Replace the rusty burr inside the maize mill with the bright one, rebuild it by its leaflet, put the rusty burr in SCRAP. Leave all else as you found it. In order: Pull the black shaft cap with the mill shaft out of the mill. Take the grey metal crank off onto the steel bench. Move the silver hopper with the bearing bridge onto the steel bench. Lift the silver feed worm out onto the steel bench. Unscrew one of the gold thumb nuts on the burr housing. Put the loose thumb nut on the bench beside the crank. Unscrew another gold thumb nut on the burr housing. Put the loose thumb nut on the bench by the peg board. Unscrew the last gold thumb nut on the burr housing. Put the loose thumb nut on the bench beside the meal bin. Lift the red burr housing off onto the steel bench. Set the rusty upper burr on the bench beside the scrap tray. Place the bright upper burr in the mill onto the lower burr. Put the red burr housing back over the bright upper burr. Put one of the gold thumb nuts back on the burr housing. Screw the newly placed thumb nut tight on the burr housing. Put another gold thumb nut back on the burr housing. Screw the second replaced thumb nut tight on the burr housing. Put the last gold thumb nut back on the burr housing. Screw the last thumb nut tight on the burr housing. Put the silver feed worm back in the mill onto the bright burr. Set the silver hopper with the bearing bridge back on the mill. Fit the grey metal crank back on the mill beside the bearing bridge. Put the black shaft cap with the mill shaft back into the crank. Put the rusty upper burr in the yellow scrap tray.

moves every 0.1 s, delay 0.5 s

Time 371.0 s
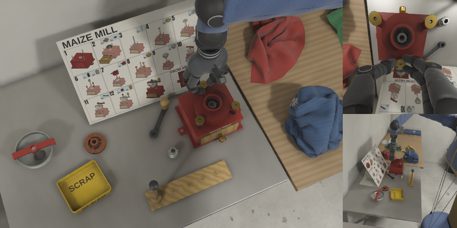C567 R522766392500600500405500470013t500481676i515515677m485518678e622643387

hold
hold
R499498499
Rt500508497i500496499m500492497
Rt500502499i500499500m500498499
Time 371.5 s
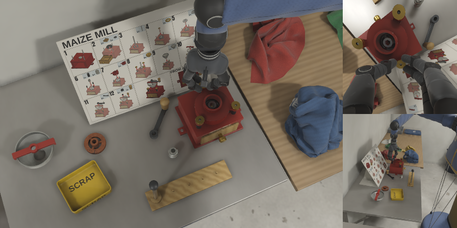C567 R522766391500600500401500513013t500481676i515513677m485519678e623645387

Rt500499500i500501500m500501500
Rt500498500i500503500m500502500
Rt500497500i500504500m500503500
Rt500496500i500506500m500504500
Rt500494500i500508501m500505500
Ri500507501
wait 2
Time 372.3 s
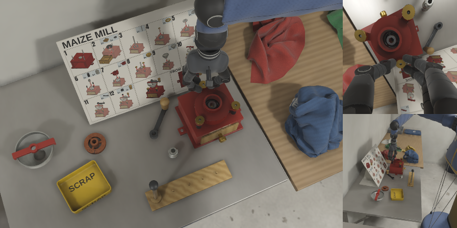C567 R522766392500600500400500504017t500479676i515516677m485521678e623645387

hold
hold
R500485499e499482498
R499473497500499500500t500497500i500503500m500503500e499470496
R495469491500493500500
R491477481500485500500
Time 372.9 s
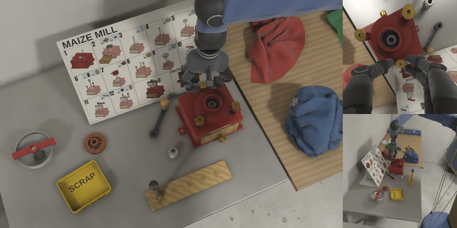C567 R522766392500600500400500504030t500473676i515525677m485526678e623645387

R483486469500473500500
R476495458500463500500e474493505
R473499451500457500500e466493505
R472499448500454500500e464493505
R473500448500454500500e464497505
R475502451499456500500e462498504
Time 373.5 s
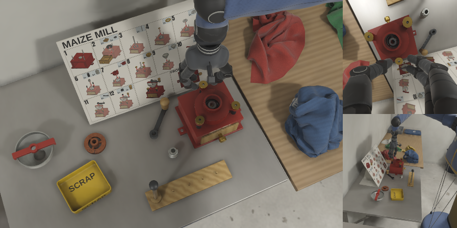C567 R521756388500600500400500493036t500470676i515528678m485528678e622635385

R478513457499461500500e464505504
R481522464499467500500e466512504
R488531476500479500500e476521505
R494535488500492501500e486526504
R498534495e495526504
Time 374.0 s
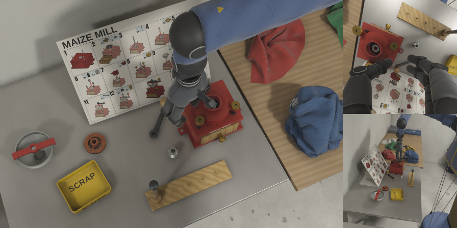C567 R507755364500600501433501426036t500470676i515528678m485529678e603630388

R500529498
R500516498
hold
R499498499500500500500
hold
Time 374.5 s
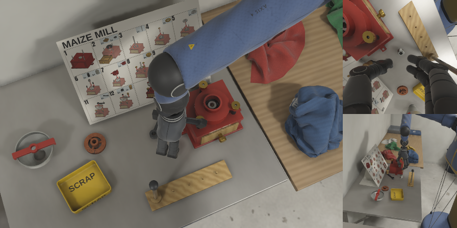C567 R499768349500600500475500403036t500470676i515528678m485529678e586637390

R500499499
hold
hold
hold
R500508498
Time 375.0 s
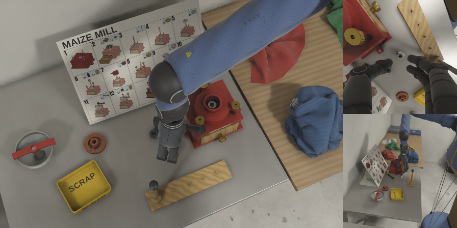C567 R499776349500600500475500403036t500470676i515528678m485529678e585642391

R501518498
R501523498
R501522499
R501520498e499513501
R500517499
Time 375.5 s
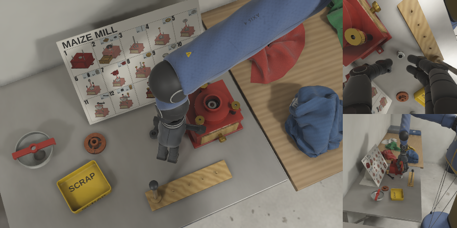C567 R499776349500600500475500403036t500470676i515528678m485529678e585643391

R499509498
R500503498
hold
Rt500503500i500497500m500496500
Rt500504500i500496500m500495500
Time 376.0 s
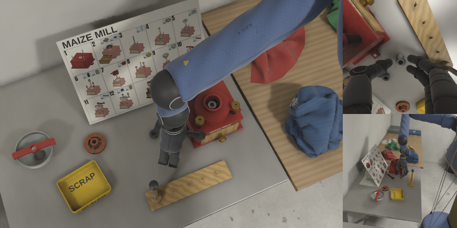C567 R499789349500600500475500403036t500470676i515528678m485529678e583651391

Rm500495500
Rt500504501i500496501m500495500
Rt500504501i500496501m500495500
Rt500504500i500496500m500495500
Rt500506500i500494500m500495500
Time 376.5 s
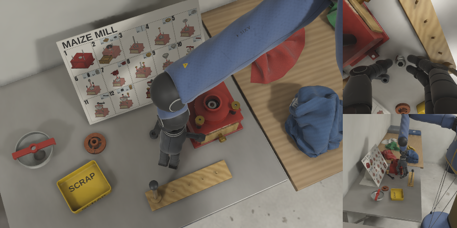C567 R499790349500600500475500403034t500471676i515527678m485527678e583652392

Rt500501500i500494500m500499500
Ri500499500
Rt500505498i500498499m500496499
Rt500510496i500496497m500493497
Ri500494497m500492497
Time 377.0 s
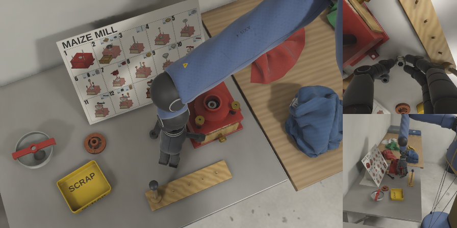C567 R499790349500600500475500403022t500476677i515521678m485520678e583652392

Rt500509497i500494498
Rm500492498
hold
hold
R500486499t500509497i500494498m500491497
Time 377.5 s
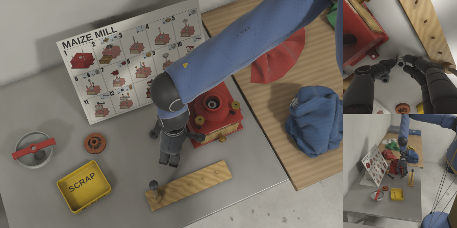C567 R499790349500600500475500403018t500479676i515519677m485519678e583652392

R500473499
R499464499t500510497i500493498
R499463498m500490497e507475498
R499461498t500512496i500492497m500489496e507473497
R500461500e510475497
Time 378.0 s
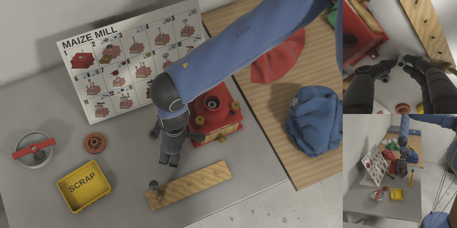C567 R499790349500600500475500403018t500479676i515519678m485519678e583652392

R503462503e516477497
R507463507e520478496
R516464516499499500500e533479494
R523464522499498500500
R524470523
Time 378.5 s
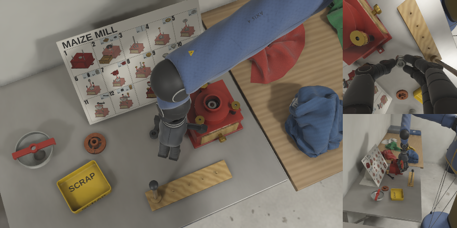C567 R499771349499600500475500403017t500479677i515518678m485519678e586640391

R521479520499499500500
R522489523499498499500
R526495527e537501494
R531498532500498500500e543504492
R533500533500498500500e543505491
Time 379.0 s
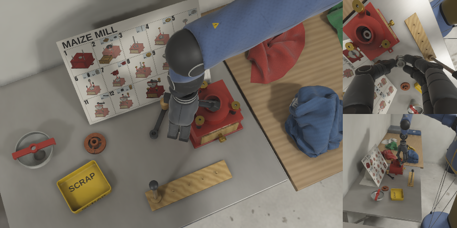C567 R507753356499600499477499403017t500479677i515518677m485519678e600628388

R528507525e531509494
R518513516500499500500e518512497
R507520507e505514501
R501523501e499515503
R499514499e498509502
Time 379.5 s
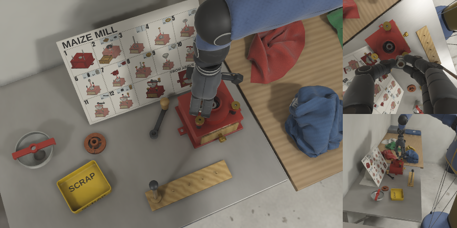C567 R521749371499600497480497402017t500479677i515518677m485519678e620627384

hold
R500498498
hold
hold
hold
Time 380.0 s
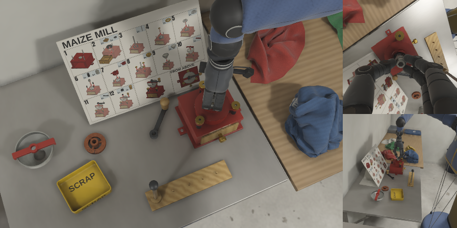C567 R528759378499600497481497402017t500479677i515518677m485519678e628633383

hold
hold
R500498498500499500500
R501498499500495500500
R502499500500492500500
R501500500
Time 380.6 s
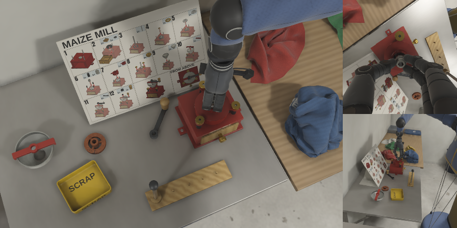C567 R528759378499600497481497402017t500479677i515518677m485519678e628633383

R500502499500498500500
R499503499
R500503498
R500502498i500493498
R500502499
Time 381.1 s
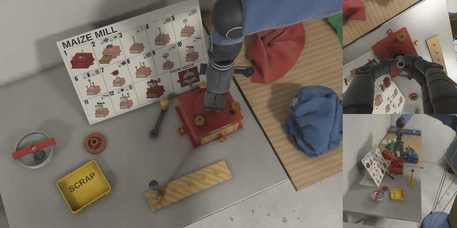C567 R528759378499600497488497401017t500479677i515518677m485519678e628633383

hold
R500498499
hold
R499499498
hold
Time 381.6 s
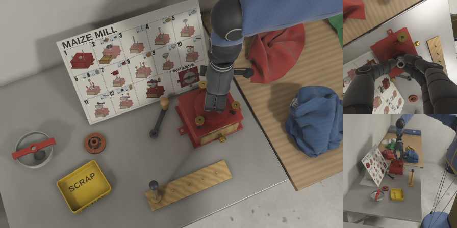C567 R529761378499600497489496401017t500479677i515518678m485519678e628634384

hold
hold
Rt500510496i500494498m500490496
Rt500505498i500497499m500495498
Rt500499500i500501500m500501500
Rt500498500i500502500m500502500
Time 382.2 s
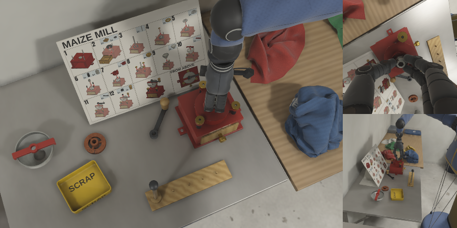C567 R528761378499600497489497401017t500479676i515518678m485519678e628634384

Rt500497500i500503500m500503500
Rt500496500i500504500m500504500
Rt500492500i500508500m500508500
Rt500494500
Rm500504500
hold
R499498499
R499491499
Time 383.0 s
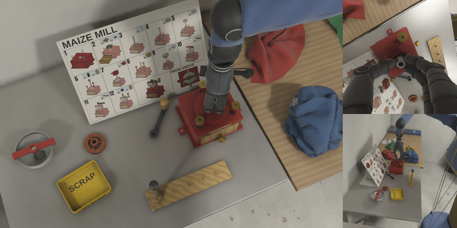C567 R528762378499600497489497401025t500475677i515522678m485523678e628634384

R500481499
R500476498
R500476498
R499482499
hold
hold
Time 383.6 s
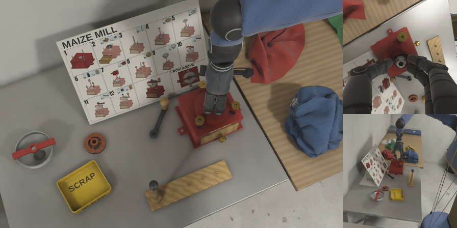C567 R528760378499600497489497401036t500470677i515528678m485528678e628634384

hold
hold
hold
hold
R493496497500499500500t500494500i500506500m500506500
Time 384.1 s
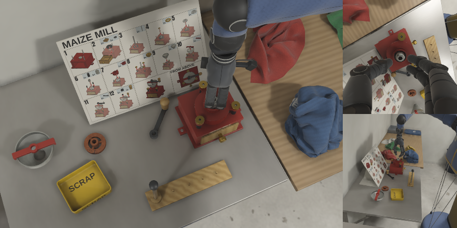C567 R528751378499600497489497401036t500470677i515528678m485528678e630630382

R484495495500498500500t500486500i500514500m500514500e484494503
R469496491501497500500t500478500i500522500m500522500
R457497488501495500500t500474500i500526500m500526500
R449499487501494500500t500473500i500528500m500528500
R447501486500494500500t500478500i500523500m500523500e446499509
R447503486500495500500m500514499e445500507
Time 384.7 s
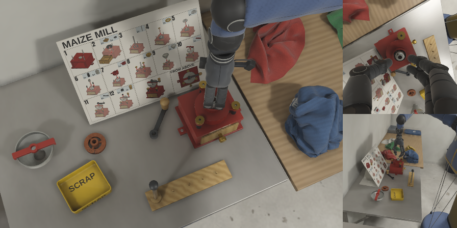C567 R526751377499600496490496401046t500465677i515533678m485533678e627628383

R447504486501494501500e447502505
R447506486501494501500e447505503
R448506486501494501500m500501500e448506501
R448508486501494501500e448508499
R447508486501494501500e448509497
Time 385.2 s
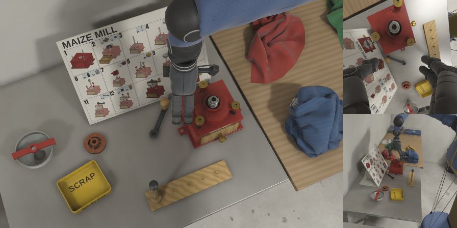C567 R503751372500600497499497400113t500431677i515567679m485567679e605627387

R447508486500494501500e447509494
R448507486501494501500e449508492
R448508486501495501500e448510490
R448508486501495501500e449510488
R448507486501494501500
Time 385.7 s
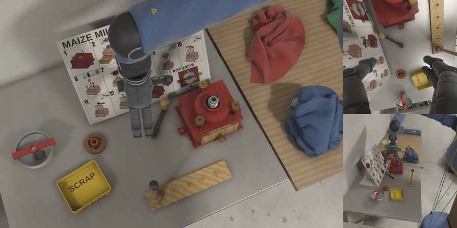C567 R475755366500600498510498401120t500428677i515571678m485571678e575628388

R448508486501494501500
R448508487501494501500
R448508487501494501500e450510479
R447508486501494501500e450508476
R447508486501494501500
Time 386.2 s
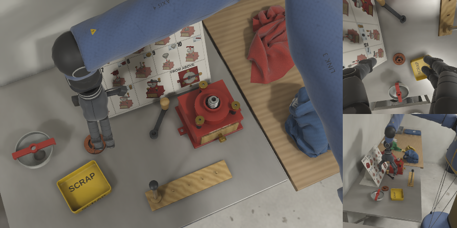C567 R447760359500600498520498402121t500428677i515571678m485571678e547631383

R448507486501494501500
R449507486501495501500
R455506488502495501500
R465505491501496501500
R480502495501498501500
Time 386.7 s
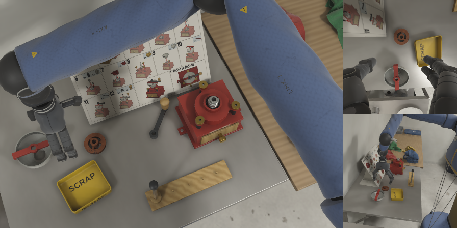C567 R420765353500600499531499405121t500428677i515571678m485571678e520636372

R494500498
hold
hold
hold
hold
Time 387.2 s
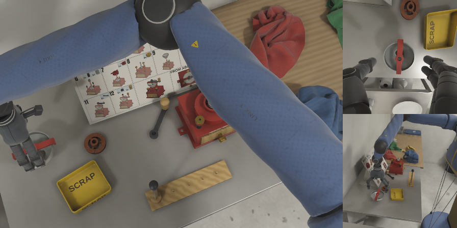C567 R397769347501600499539499408121t500428677i515571678m485571678e499641358

hold
R500509499
R501518499
R501523499
R501522499
R500520498e495513497
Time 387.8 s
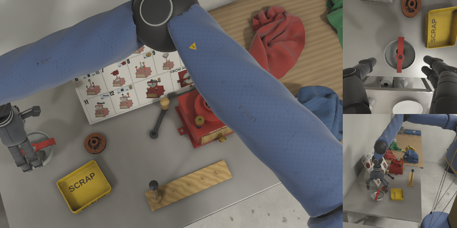C567 R396769347500600500539500408121t500428677i515571678m485571678e497642357

R500516498
R500509498
R501503499
hold
R500499499t500505500i500497500m500496500
